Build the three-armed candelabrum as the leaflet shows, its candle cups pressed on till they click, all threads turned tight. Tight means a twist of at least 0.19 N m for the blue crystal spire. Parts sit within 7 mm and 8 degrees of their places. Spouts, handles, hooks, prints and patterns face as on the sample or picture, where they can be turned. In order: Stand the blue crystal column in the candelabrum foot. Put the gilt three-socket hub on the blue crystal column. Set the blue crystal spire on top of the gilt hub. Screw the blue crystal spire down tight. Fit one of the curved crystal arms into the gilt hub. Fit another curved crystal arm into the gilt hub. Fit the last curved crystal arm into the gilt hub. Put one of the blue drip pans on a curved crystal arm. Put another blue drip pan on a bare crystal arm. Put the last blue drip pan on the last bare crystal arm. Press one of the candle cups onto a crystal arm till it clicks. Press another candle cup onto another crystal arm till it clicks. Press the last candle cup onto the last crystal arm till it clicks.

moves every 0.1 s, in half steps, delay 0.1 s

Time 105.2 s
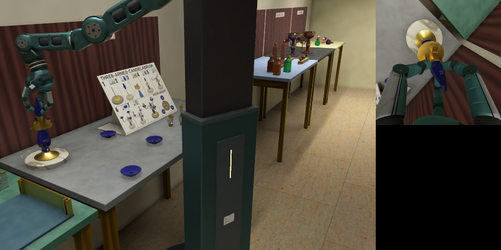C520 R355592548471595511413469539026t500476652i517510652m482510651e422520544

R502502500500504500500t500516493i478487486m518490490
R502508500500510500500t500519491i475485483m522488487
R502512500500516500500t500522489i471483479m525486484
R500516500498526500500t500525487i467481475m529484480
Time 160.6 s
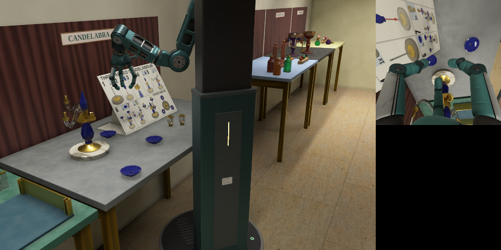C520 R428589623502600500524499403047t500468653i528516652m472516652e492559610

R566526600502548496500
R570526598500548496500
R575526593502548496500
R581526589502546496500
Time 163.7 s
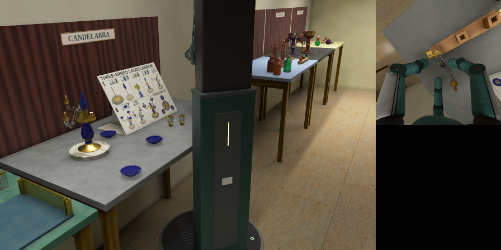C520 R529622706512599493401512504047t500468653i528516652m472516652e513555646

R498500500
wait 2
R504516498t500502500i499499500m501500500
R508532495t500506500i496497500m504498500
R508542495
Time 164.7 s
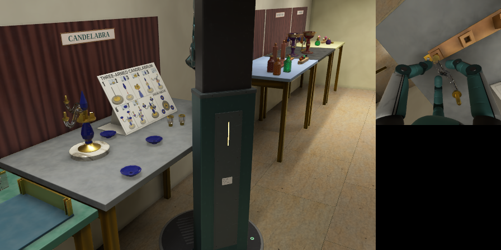C520 R530631705512599492401512504031t500479653i521512653m478513652e513554648

R500502500t500506500i495497500m504498500
Rt500506500i495497500m504498500
Rt500506499i495497500m504498500
Rt500500499i499500500m504498500
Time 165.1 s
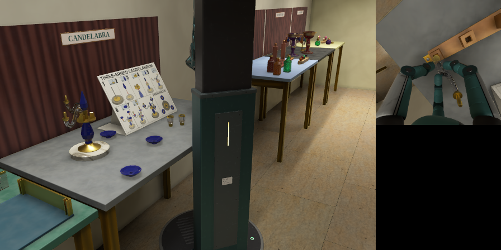C520 R530632705512599493401512504021t500484653i517510653m483510652e513554648

Rm504498500
Rm504498500
Rm504497500
Rm505497500
Rm505497499
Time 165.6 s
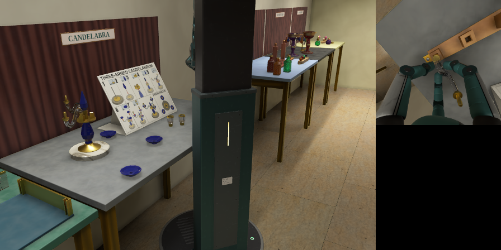C520 R530632705512599493401512504019t500483652i518510653m487508654e513554648

Rm506496499
Rm507496499
hold
Rm508495498
Rt500505498i491495496m510494494
Rt500514493i480489489m520488486
Rt500520489i471483481m529483477
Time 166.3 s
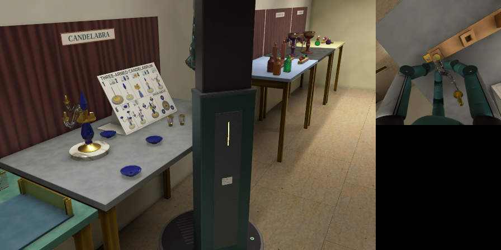C520 R530632705512599493401512504014t500486651i518510653m490506654e513554649

R500498498t500518489i470483479m530483475
R500488498i469482478
R498476496t500515491
R494454497504504500500
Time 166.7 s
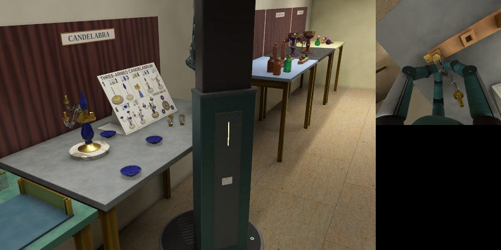C520 R530631705511599492401512504009t500491649i517510653m492504652e513555648

R483440492510508499500t500514492i469483479m528484477
R463444473522518500500t500511494i472484482m526486481
R443454455536526503500t500512493i470483480m527485479
R430468442543530508500t500513492i469483478m528485477
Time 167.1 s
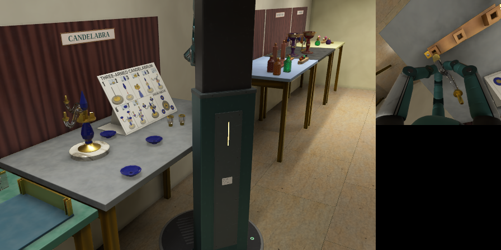C520 R525620702511599503402511514008t500492649i517510653m493504652e513559636

R426478441546530514500i469483478m528485477
R426484439542528522500i469483478m528485477
R424488439541526528500i469483478m529485477
R422488439535524535500i469483478m529486477
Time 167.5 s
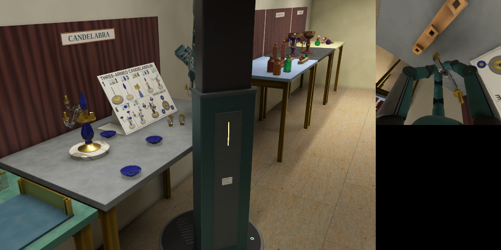C520 R509615690504595532406493535008t500492649i517510653m493504652e516563615

R420486439528524540500i468483478m529486477
R416482440518522544500i468483478m529486477
R414480440511522549500i468483478m529486477
R412476442503520550500i468483478m529486477
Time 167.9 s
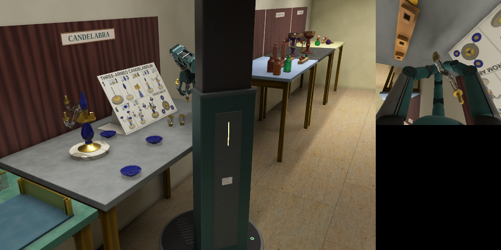C520 R492612678487586549420462545008t500492649i517510653m493504652e523563603

R412474442495520551500i468483478m529487477
R412474442487520550500t500512493i468483478m529487477
R412476442481520548500i468483478m529487477
R414476442476520546500i468483478m529487477
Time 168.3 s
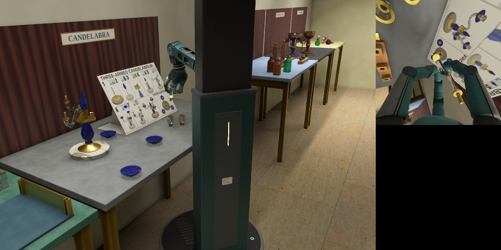C520 R474607666466580549444441558008t500492649i517510653m493504652e528562600

R416476440472520543500i468483477m529487477
R419474435468520541500i468483477m530488477
R421476431463520538500i468483477m530488477
R426476425459520534500t501512493i467484477m530488477
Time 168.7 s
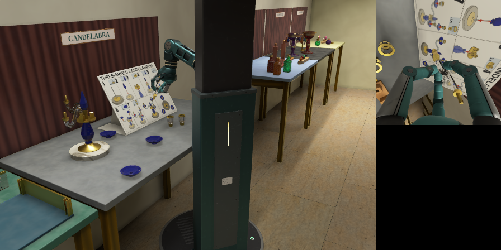C520 R457602653450577540471442576008t500492649i517510653m493504652e529562601

R430478422459520528500t501512493i467484477m530488477
R434478418456520524500t501512493i467484477m530488477
R435478414456520518500t501512493i467484477m530488477
R439476407455522510500t501512493i467484477m530488477
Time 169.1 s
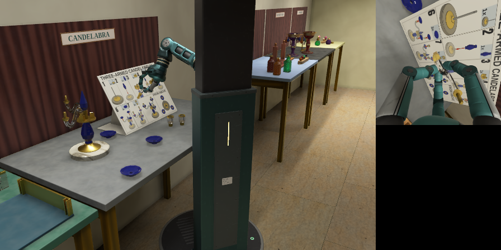C520 R444597636441577525493464593008t500492649i517510653m493504652e530562603

R440476403454524504500t501512494i467484477m530489477
R440474403455526496500t501511494i467484477m530489477
R440474403459526490500t501511494i467484477m530489477
R438472401464528483500t501511493i467484476m530489477
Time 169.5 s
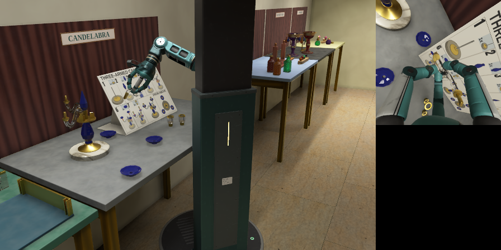C520 R432592616445583511510493599008t500492649i517510653m493504652e524563608

R438474399468532479500t501511493i467484476m530489477
R436474400473534474500t501511493i467484476m530489477
R436474400479534472500t501511494i467484477m530489477
R436474400487536469500t501511494i467484476m530489477
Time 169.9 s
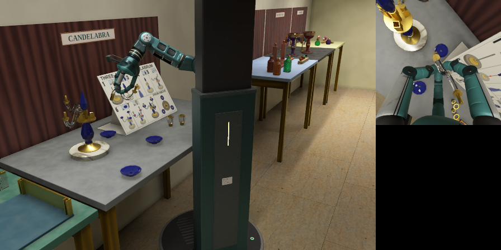C520 R420588595461592504532510594008t500492649i517510653m493504652e506563610

R440478401493536469500t501511494i467484476m530489477
R447486409497534470500t501511494i467484476m530489477
R454496422501530474500t501511494i467484476m530490477
R468506443504524482500t501510494i466484476m531490477
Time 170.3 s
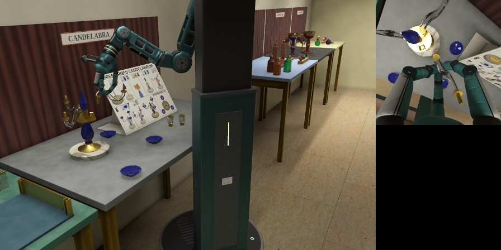C520 R409585576484598508556503583008t500492649i517510653m493504652e484556600

R478512462505518487500t501510494i466484476m531490477
R490512479503512492500t501510494i466484476m531490477
R495508490t501510494i466484476m531490477
R500504498500502500500t501510495i466484476m531490478
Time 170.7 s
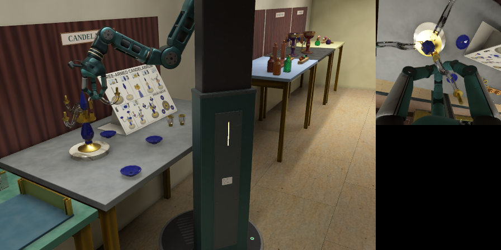C520 R405587569494599512565495575008t500492649i517510653m493504652e478552596

Rt501510495i466484476m531490478
Rt501510495i466484476m531490478
Rt501510494i466484475m531490477
Rt501510494i466484475m531490477
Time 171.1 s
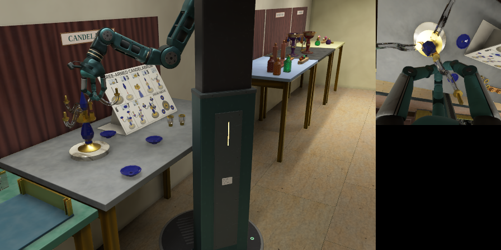C520 R405587569494599512566495575008t500492649i517510653m493504652e478552596

Rt501510495i466484476m531491478
Rt501509495i466484476m531491478
Rt501509495i466484476m531491478
Rt501509495i466484476m531491478
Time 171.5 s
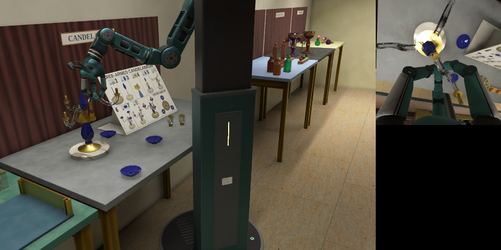C520 R405587569494599512566495575008t500491649i517510653m493504652e479552596

Rt501509495i466484476m531491478
Rt501509495i466484476m531491478
Rt501509495i466484475m531491478
R502504500496500500500t501509495i466484475m531491478
R502508500492500501500t501509495i466484475m531491478
R504510502490500503500t501509495i466484475m531491478
R502510502492500503500t501509495i466484475m531491478
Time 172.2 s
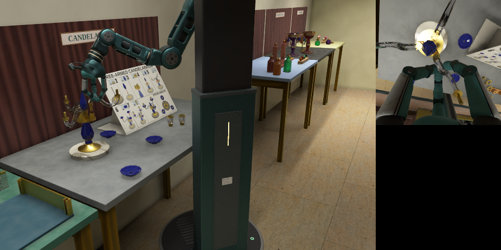C520 R405589569493599508566499575008t500491649i517510653m493504652e480554597

R502510500t501509495i466484475m531492478
R500510500t501509495i465484475m531492478
R502512500t501509495i465484475m531492478
R502512500t501508496i465484475m531492478
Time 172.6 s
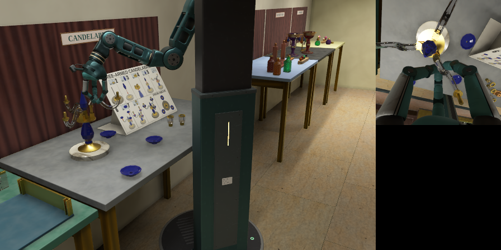C520 R406591569492600506566501575008t500491649i517510653m493504652e481554598

R500512500t501508496i465484475m531492478
R500510500t501508496i465484475m531492478
R500510500t501508496i465484475m531492478
R500510500t501508496i465484475m531492478
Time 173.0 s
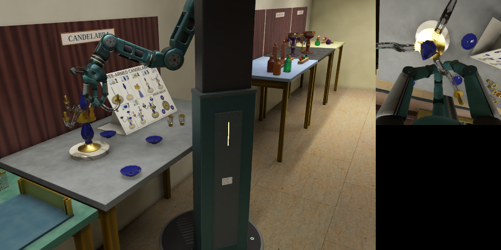C520 R406594569492600506566501575008t500491649i517510653m493504652e482555598

R500512500t501508496i465484475m531492478
R500510500t501508496i465484475m531492478
R500508500t501508495i465484474m531493478
Rt501508495i465484474m531493478
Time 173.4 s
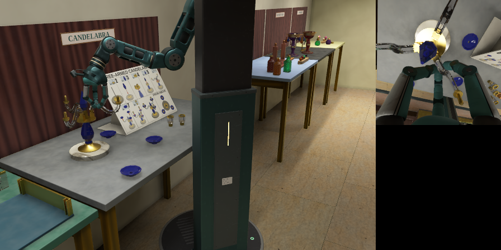C520 R405596569492600506566501575008t500491649i517510653m493504652e482555598

Rt501508496i465484474m531493478
Rt501508496i465484474m531493478
Rt501508496i465484474m531493478
Rt501508496i465484474m531493478
Rt501505498i477490487m520495488
Rt500501500i496498499m504499499
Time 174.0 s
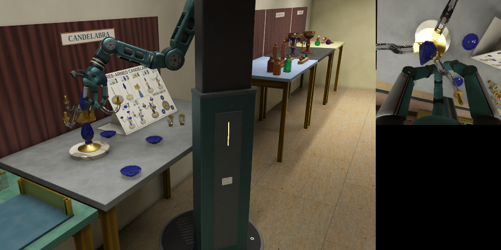C520 R406596569492600506566501575009t500491649i517510653m493504652e482555598

Rt500499500i501500500m499500500
R500500500500498500500t500498500m499501500
R500496500t500497500i500500499m499501499
R500486500500500500500t500497500i501500499m498501499
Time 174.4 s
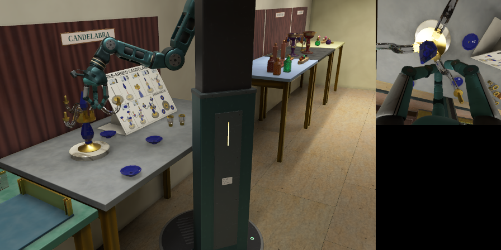C520 R406596569492600506565501576014t500489650i520512653m490506653e482555599

R500470498500500500500t500490501i505503499m491505499
R504450496500494500500t500484502i511506499m482510499
R516446480500484498500t500480502i513508500m481511500
R539466450500470496500t500480501i514508500m482510500
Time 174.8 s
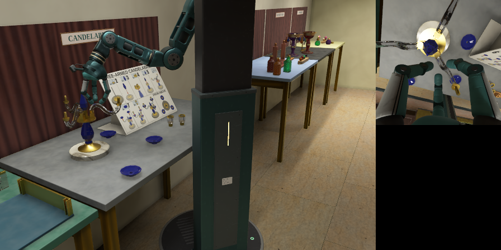C520 R407587567492600505561501579043t500473652i529517652m476514652e481554598

R559502424501462494500t500486501i510506500m488507501
R568538413501458494500i505503500
R568562411499458494500i500500499m497502500
R564574415499460494500i498499500
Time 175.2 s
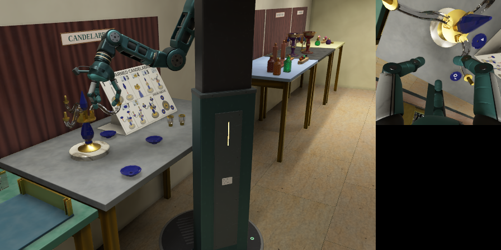C520 R419593550494600504537498593068t500459652i538522652m464521653e485555593

R563576420497460494500
R563576420497460494500
R563576420498458496500
R559576420498458496500
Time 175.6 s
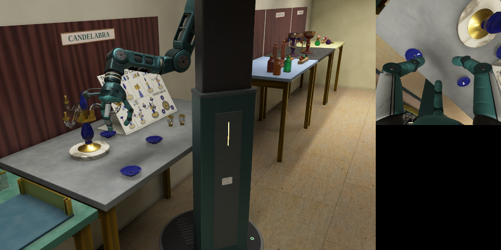C520 R432608533497600503508498600067t500459653i536521652m464521652e489555588

R557576424498460496500
R550572433498466496500
R539566448496470498500
R525556465496476498500
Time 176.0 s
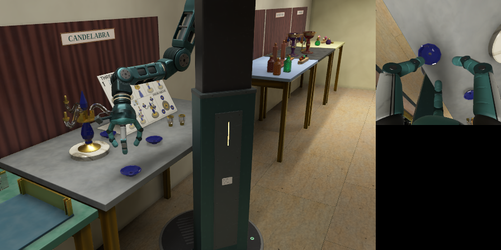C520 R443624519499600501482499598067t500459653i536521652m464521652e487552581

R516542480498484498500
R507524491498492498500
R504512496498496500500
hold
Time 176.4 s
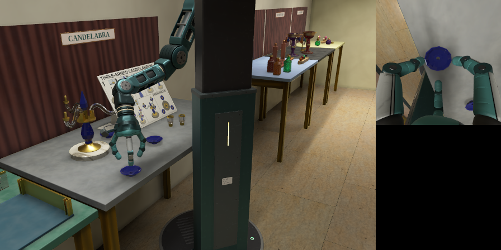C520 R445630517500600500474500597067t500459653i536521652m464521652e485550577

hold
hold
hold
R500516500500500498500
R500532500
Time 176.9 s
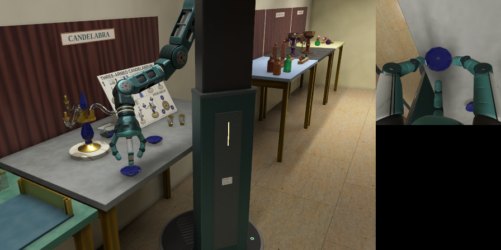C520 R445630516499600500474500597067t500459653i536521652m464521652e484549577

R498540500
R498538498
R500528498
R500518500
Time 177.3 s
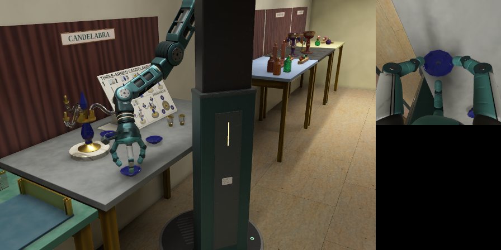C520 R445638516500600500474500597067t500459653i536521652m464521652e479544572

hold
hold
hold
Rt500505500i496498500m504498500
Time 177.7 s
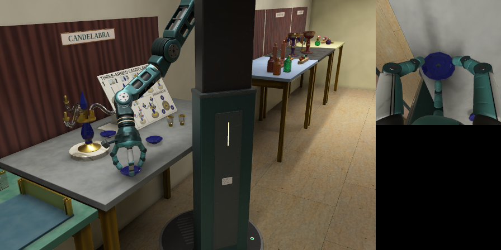C520 R445640516500600500474500597067t500459653i536521652m464521652e478542571

hold
Rt500505500i496497500m504498500
Rt500505500i496497500m504497500
Ri496497500
Rm505497500
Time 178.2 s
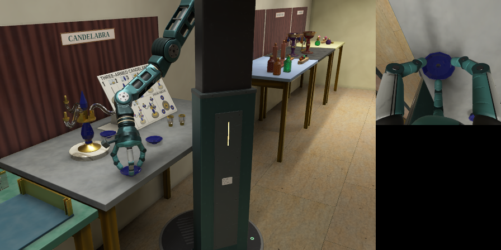C520 R445639516500600500474500597059t500464653i533519653m466520653e478542571

Ri498499499m502499499
Rt500507498i492495498m508495498
Rt500511496i486492495m514492495
Rt500514495i483490494m517490494
hold
Rt500514496
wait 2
R500492500
R498478500
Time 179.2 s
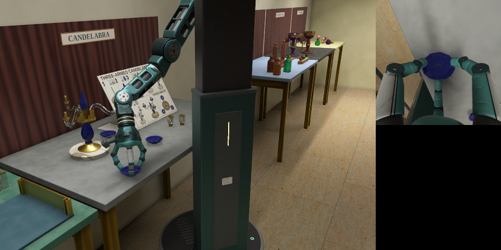C520 R445639516500600500474500597058t500465652i532519653m466519653e479543571

R488456503500506500500
R473438509500512500500
R451416515502520500500
R429402519502524500500
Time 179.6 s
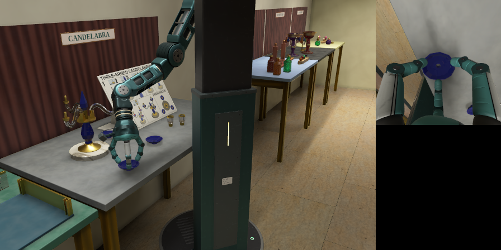C520 R441630517500600500480500598058t500465652i532519653m466519653e482548578

R418396520502526500500
R412398521502528500500
R412398523502528500500
R412398523502528500500
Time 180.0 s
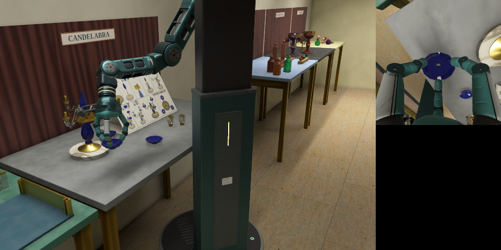C520 R424609522501600501499499600058t500465652i532519653m466519653e475545579

R414398522502526500500
R412398523502526500500
R412402523502526500500
R410406523502526502500
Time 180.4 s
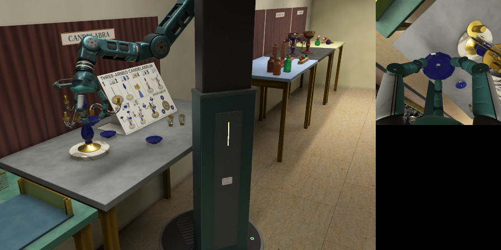C520 R406588527501600502518498598058t500465652i532519653m466519653e463535577

R412426523502524502500
R420450522502522502500
R441492516502518500500
R467524509500512500500
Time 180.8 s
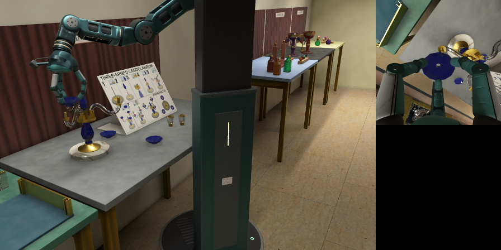C520 R389574531501600503534497594058t500465652i532519653m466519653e452521576

R486530503500506502500
R496518500500504502500
hold
hold
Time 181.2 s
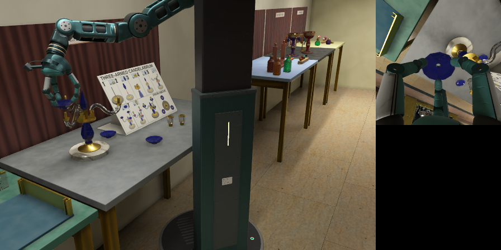C520 R386579532501600503539496592058t500465652i532519653m466519653e451519576

hold
hold
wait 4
R500500500
R500504500
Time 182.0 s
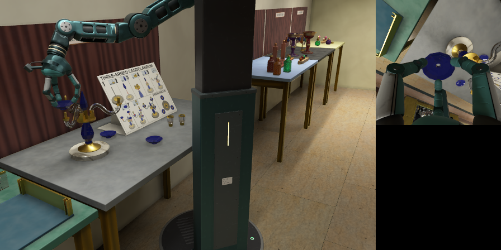C520 R386579532501600503539497592058t500465652i532519653m466519653e451519576

R500508500
R502512500
R502512500
R502512500
